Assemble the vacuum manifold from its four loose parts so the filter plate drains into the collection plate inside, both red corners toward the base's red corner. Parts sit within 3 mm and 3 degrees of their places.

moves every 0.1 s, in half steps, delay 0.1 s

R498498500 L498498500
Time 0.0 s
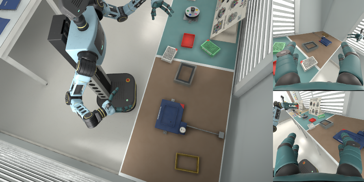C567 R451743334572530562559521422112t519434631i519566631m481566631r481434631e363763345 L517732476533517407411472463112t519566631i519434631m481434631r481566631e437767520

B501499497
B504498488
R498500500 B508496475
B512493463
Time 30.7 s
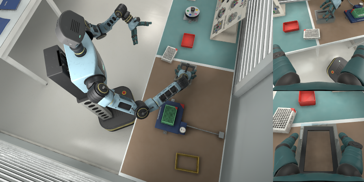C567 R556790399528567569593500462102t519441631i519559631m481572627r481428627e475755320 L483755456562568461448499415112t519595613i519405613m481408615r481593614e393770483

Rt500502500i500498500m500492504r500509504
Rt500499499i500502499m500499500r500504501
Rt500505501i500491501m500488504r500513504
Rt500517502i500473501m500473507r500528507
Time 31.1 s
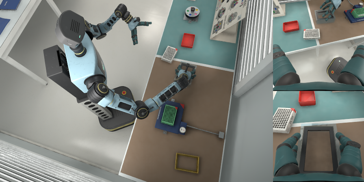C567 R555790399528567569593500462093t519445632i519554632m481569629r481432629e475755320 L483755456562568461448499415112t519595613i519405613m481408615r481593614e393770483

Rt500524501i500462498m500462506r500539506
Rt500516500i500473498m500466506r500535506
R498496500t500484498i500524498m500487502r500512501
R498488498i500533499m500485501r500514501
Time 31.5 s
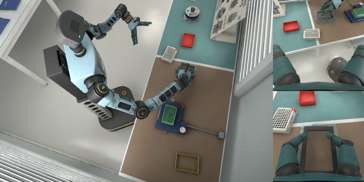C567 R555790399528567569593500462041t519466633i519523632m481567630r481433630e475755320 L483755456562568461448499415112t519595613i519405613m481408615r481593614e393770483

R498468498t500481498m500482502r500516501
R498442498m500480502r500519502
R498424498m500478503r500521503
R496416501m500477504r500523504
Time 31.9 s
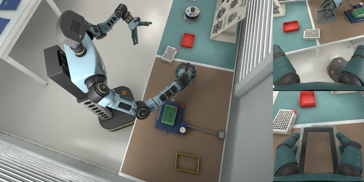C567 R556786398528567569593500462094t519444631i519554632m481567627r481433627e476755319 L483755456562568461448499415112t519595613i519405613m481408615r481593614e393770483

R496424501m500475505r500526505
R498442500m500473505r500528505
R498462498m500471505r500530505
R498480498m500469505r500532505
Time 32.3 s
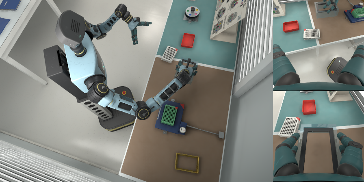C567 R555774399528567569592500462096t519444631i519556631m481566627r481433627e478751318 L483755456562568461448499415112t519595613i519405613m481408615r481593614e393770483

Rm500467506r500534506
Rm500465506r500536506
Rm500462505r500538505
Rm500460505r500540505
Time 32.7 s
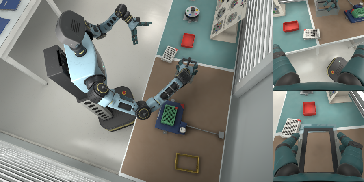C567 R556772399528567569593500462096t519444631i519556631m481567628r481434628e478750318 L483755456562568461448499415112t519595613i519405613m481408615r481593614e393770483

Rm500458504r500542504
R493496493m500456504r500544504
R489496483m500454504r500545504
R482496464m500452503r500547503
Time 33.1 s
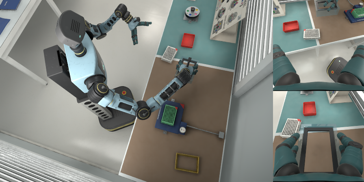C567 R555772398528567569593500462096t519444631i519556631m481566628r481434628e478751318 L483755456562568461448499415112t519595613i519405613m481408615r481593614e393770483

R473498446500498498500m500450503r500549503e482500448
R463498423m500449502r500551502
R454498404500496500500m500447501r500553501
R448498387500496500500m500446501r500554501
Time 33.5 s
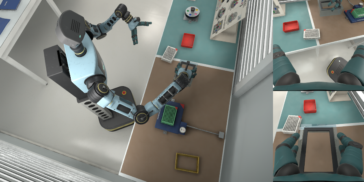C567 R552772391528567569593499463096t519444631i519556631m481566628r481434628e475751309 L483755456562568461448499415112t519595613i519405613m481408615r481593614e393770483

R444498377500494500500
R441498372500494500500
R439498370500494500500
R439498368500494500500
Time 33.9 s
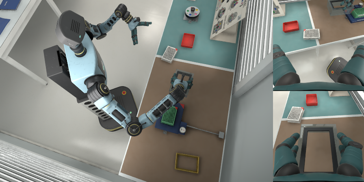C567 R543772371527566570593499464096t519444631i519556631m481566628r481434628e464749292 L483755456562568461448499415112t519595613i519405613m481408615r481593614e393770483

R439498370500494500500
R439496372500492500500
R440496376e419470448
R443498381500494500500e422500470
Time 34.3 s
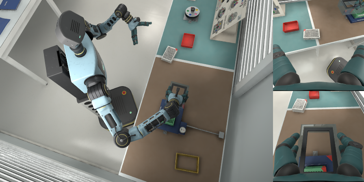C567 R534772349526566571594499467096t519444631i519556631m481566628r481434628e450740277 L483755456562568461448499415112t519595613i519405613m481408615r481593614e393770483

R446502389500494500500e429518485
R455508406
R464512425
R473516447
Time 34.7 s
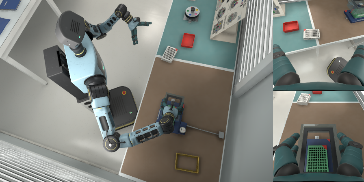C567 R525772330524565572595499470096t519444631i519556631m481566628r481434628e437742273 L483755456562568461448499415112t519595613i519405613m481408615r481593614e394770483

R483514466
R489510483
hold
hold
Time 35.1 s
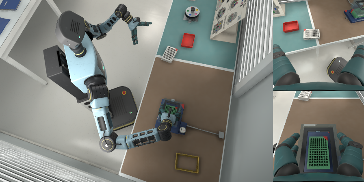C567 R522775323523565572595499470096t519444631i519556631m481566628r481434628e433744273 L483755456562568461448499415112t519595613i519405613m481408615r481593614e394770483

R496498499500498500500
hold
R498496500
hold
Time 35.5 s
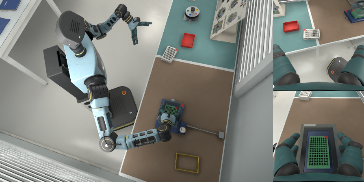C567 R522775322523565572596499471096t519444631i519556631m481566628r481434628e433744273 L483755456562568461448499415112t519595613i519405613m481408615r481593614e394770483

hold
hold
R496504501
R496512501
R496524501498502502500
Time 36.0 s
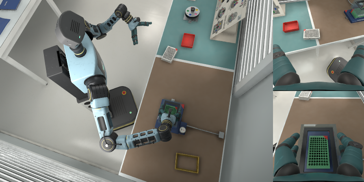C567 R522775323523565573596499471096t519444631i519556631m481566628r481434628e433744273 L483755456562568461448499415112t519595613i519405613m481408615r481593614e394770483

R498534500
R496536501
R496534501
R496526501
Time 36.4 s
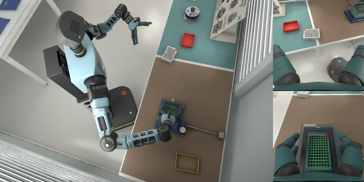C567 R522781322522566572595500470096t519444631i519556631m481566628r481434628e433746274 L483755456562568461448499415112t519595613i519405613m481408615r481593614e394770483

R498518500
R498512500
R496506501
R496502503
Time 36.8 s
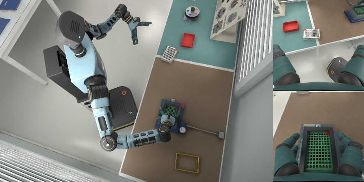C567 R522785322522566572595500470096t519444631i519556631m481566628r481434628e433747275 L483755456562568461448499415112t519595613i519405613m481408615r481593614e394770483

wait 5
R496500503
hold
hold
R496498501t500487498i500514498m500459508r500541508
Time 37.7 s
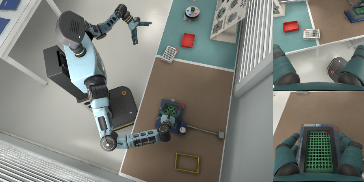C567 R522786323522566572595500470096t519444631i519556631m481566628r481434628e433747275 L483755456562568461448499415112t519595613i519405613m481408615r481593614e394770483

Rt500475490i500526490m500475506r500525506
R498496498t500467484i500534484m500492506r500508506
R498498498t500476485i500527483m500500502r500499501
R498498498500500500500t500485489m500505499r500493498
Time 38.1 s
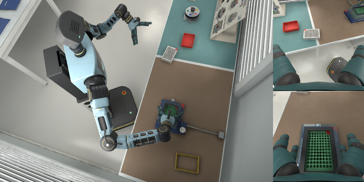C567 R521785322522566572596500470112t519415620i519583622m481568630r481433630e433747275 L483755456562568461448499415112t519595613i519405613m481408615r481593614e394770483

Rt500494495m500510496r500488495
Rm500514492r500484491
Rm500518487r500481486
Ri500504497m500516487r500484487
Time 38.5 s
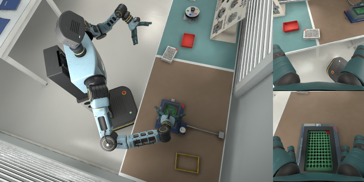C567 R521785322522566572596500470112t519406613i519591616m481580625r481420625e433747275 L483755456562568461448499415112t519595613i519405613m481408615r481593614e394770483

Rm500512490
R498492500t500513508i500487508m500493502r500509504
R498484500t500514509i500487508r500512507
R499472496500502500500t500513508i500488507r500513508
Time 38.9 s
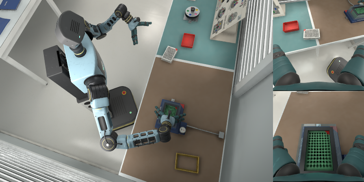C567 R521785322522566572596500470112t519412618i519588618m481588618r481413618e433747275 L483755456562568461448499415112t519595613i519405613m481408615r481593614e394770483

R501464492500506500500t500505503i500494503m500491505r500505503
R503462481500512500500t500505504i500496503m500495504r500504503
R505468469500518500500t500502501i500497502m500497502r500503502
R511480454500524500500t500509505i500486507m500487506r500515507
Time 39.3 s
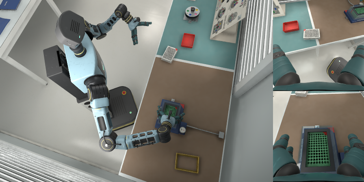C567 R522779320525566571594500466112t519422624i519579623m481578624r481421623e432746274 L483755456562568461448499415112t519595613i519405613m481408615r481593614e394770483

R515492439500532500500t500504502i500495503m500495503r500505503e477500498
R519498428500538500500t500508504i500488505m500488505r500512505
R522502420500544500500t500497499i500505498m500505498r500494498
R523504415498546500500t500496498r500494497
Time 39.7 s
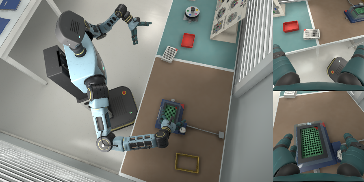C567 R525778309538566565586501449112t519429627i519570628m481569628r481431628e429746274 L483755456562568461448499415112t519595613i519405613m481408615r481593614e394770483

R523504413498548500500i500507497
R523504413498550498500
R525504413498550498500
R525504413498550498500e488498498
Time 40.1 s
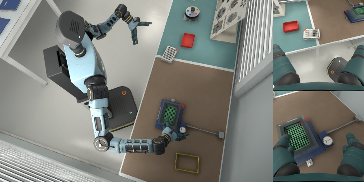C567 R530779294554566552569501428112t519424625i519576625m481576625r481424625e425747274 L483755456562568461448499415112t519595613i519405613m481408615r481593614e394770483

R525504415500548500500
R525504415500548500500
R525504415498548500500
R527502413498550498500
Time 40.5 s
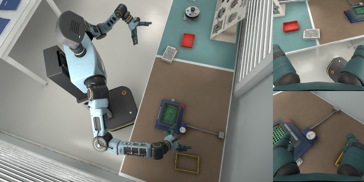C567 R535780279566566536547501412112t519424625i519576625m481576625r481424625e423747274 L483755456562568461448499415112t519595613i519405613m481408615r481593614e394770483

R527502413498550498500
R527502415498550498500
R525504415498550500500e517484493
R525504417498548500500e521482493
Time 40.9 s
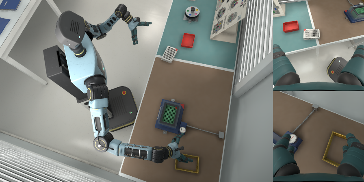C567 R540781264573567516520501402112t519423625i519576625m481576625r481424625e425747274 L483755456562568461448499415112t519595613i519405613m481408615r481593614e394770483

R524504421498546500500e525482492
R521508430498540498500e525486494
R519516440498536498500
R515524453500528498500
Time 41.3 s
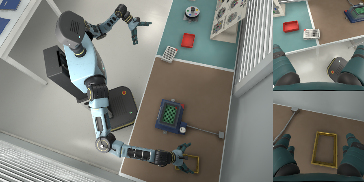C567 R544783251574567497495500400112t519423625i519576625m481576625r481424625e429744272 L483755456562568461448499415112t519595613i519405613m481408615r481593614e394770483

R509532466500520500500
R505532479498512500500
R500526490
R500516498
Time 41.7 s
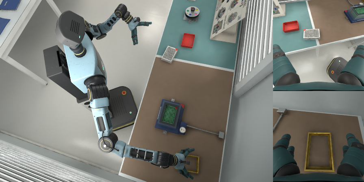C567 R546788245573567488484500401112t519423625i519576625m481576625r481424625e432744273 L483755456562568461448499415112t519595613i519405613m481408615r481593614e394770483

R498508500500502500500
hold
hold
hold
hold
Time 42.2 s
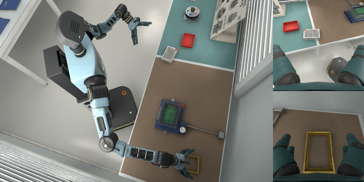C567 R546790245573567488483500401112t519423625i519576625m481576625r481424625e433744273 L483755456562568461448499415112t519595613i519405613m481408615r481593614e394770483

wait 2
R496508501t500511506i500488506m500488506r500511506
R496518501t500512506
R496532499t500507504i500493504m500493504r500507504
R496538499t500503501i500492503m500492503r500507503
R496536501t500502501i500497501m500497501r500503501
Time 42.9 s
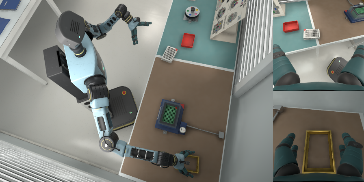C567 R546792244573567488483500401112t519434630i519567630m481567630r481433630e433745274 L483755456562568461448499415112t519595613i519405613m481408615r481593614e394770483

R496526501
hold
hold
hold
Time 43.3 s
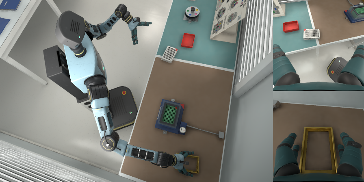C567 R546798244573567488483500401112t519435631i519564631m481564631r481436631e434747275 L483755456562568461448499415112t519595613i519405613m481408615r481593614e394770483

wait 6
R498498500
hold
hold
Rt500506500i500494500m500494500r500506500
Rt500512500i500488500m500488500r500512500
Rt500512500i500488500r500512500
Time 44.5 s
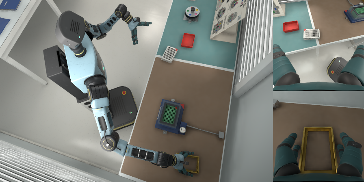C567 R546798244573567488483500401106t519439631i519561631m481561631r481439631e434747275 L483755456562568461448499415112t519595613i519405613m481408615r481593614e394770483

Rt500511500i500489500m500489500r500512500
Rt500500501i500498501m500497501r500504501
Rt500506502i500489502m500485503r500515503
Rt500514501i500476501m500470502r500530502
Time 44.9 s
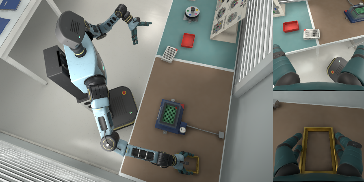C567 R546798244573567488483500401086t519449632i519550632m481556631r481444631e434747275 L483755456562568461448499415112t519595613i519405613m481408615r481593614e394770483

Rt500522500i500466498m500460499r500539499
hold
Rt500491498i500515498m500492499r500508499
Rm500490499r500510499
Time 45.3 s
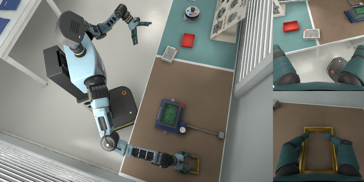C567 R546798244573567488483500401035t519469632i519520631m481554632r481446632e434747275 L483755456562568461448499415112t519595613i519405613m481408615r481593614e394770483

Rm500488499r500511499
Rm500486500r500514500
Rm500485500r500515500
Rm500483500r500517501
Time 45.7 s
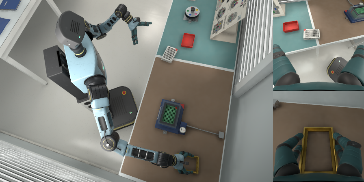C567 R546798244573567488483500401076t519454631i519545631m481555629r481445629e434747275 L483755456562568461448499415112t519595613i519405613m481408615r481593614e394770483

R498488502m500482501r500519501
R498476502m500480501r500520501
R498454500m500479501r500522501
R496434501m500477501r500523501
R496420501m500476501r500525501e490474485
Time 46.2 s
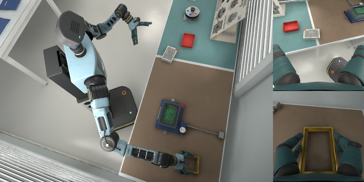C567 R546795244573567488483500401077t519453631i519546631m481555629r481445629e433746274 L483755456562568461448499415112t519595613i519405613m481408615r481593614e394770483

R496418503m500474501r500526501e492474485
R498432502m500473501r500528501e496478488
R498450502m500471501r500529501
Rm500469501r500531501
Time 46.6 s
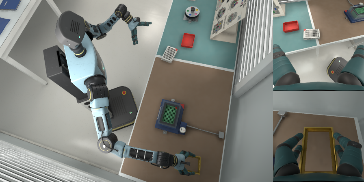C567 R546783244573567488483500401077t519453631i519546631m481554629r481446629e432742272 L483755456562568461448499415112t519595613i519405613m481408615r481593614e394770483

Rm500468500r500532500
Rm500466500r500534500
Rm500465499r500535499
Rm500464499r500536499
Rm500462498r500538498
R497496505500498500500m500461498r500539498
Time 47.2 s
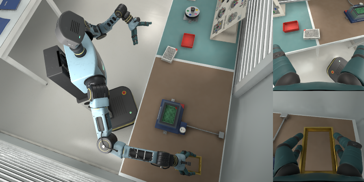C567 R546780244573567488483500401077t519453631i519546631m481554630r481446630e431741272 L483755456562568461448499415112t519595613i519405613m481408615r481593614e394770483

R495496509500496500500m500460497r500540497
R492494515500492500500m500458497r500542497
R488494526500486500500m500457496r500543496
R484494539500480500500m500456496r500544496
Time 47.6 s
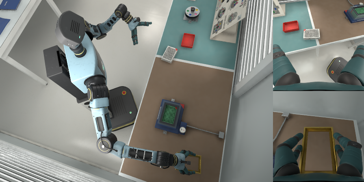C567 R545779246573567490486500401077t519453631i519546631m481554630r481446630e431742272 L483755456562568461448499415112t519595613i519405613m481408615r481593614e394770483

R480496554500472500500m500454495r500546495
R478496564500466500500m500453495r500547495
R475496575500460500500m500452494r500548494
R472494581500456500500m500451494r500549494e478508503
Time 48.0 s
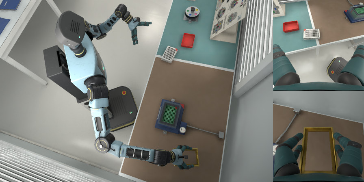C567 R542779255574567501502500400077t519453631i519546631m481554630r481446630e428744272 L483755456562568461448499415112t519595613i519405613m481408615r481593614e394770483

R471494586500454500500e480506503
R471494586500452500500e484504502
R471494586502452500500
R471494586502452500500
